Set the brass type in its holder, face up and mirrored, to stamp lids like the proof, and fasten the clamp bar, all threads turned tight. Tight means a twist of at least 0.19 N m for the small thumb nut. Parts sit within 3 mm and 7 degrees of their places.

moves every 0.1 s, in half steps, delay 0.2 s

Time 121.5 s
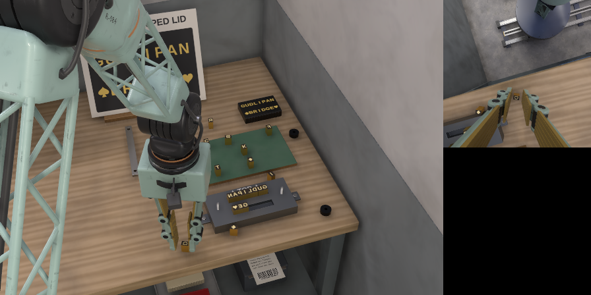C545 R482758442501600500401501512026e459575380

R500510500
R500520500500502500500
R500524500
R500520500500502500474
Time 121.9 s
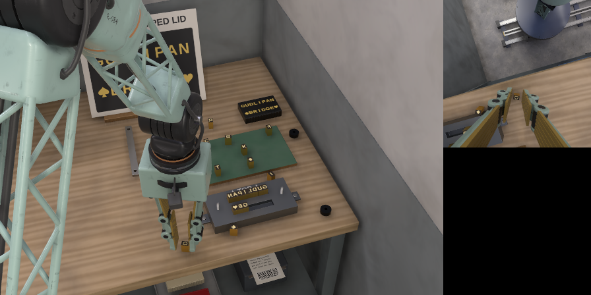C545 R482758442500600500401500511026e460576381

R500512500
hold
hold
hold
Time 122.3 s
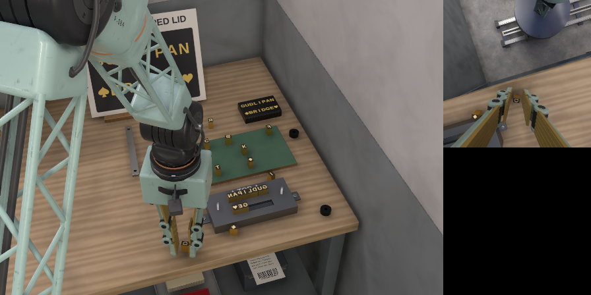C545 R482763442500600500401500513026e461578384

hold
R500498500
R500486500
R503468501500496500500
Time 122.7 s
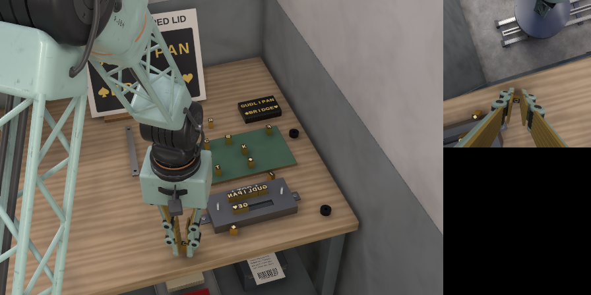C545 R482763442500600500401500513015e461578384

R513446508500480500500
R526434521500462500500
R539452529498444501500
R547482536500430500500
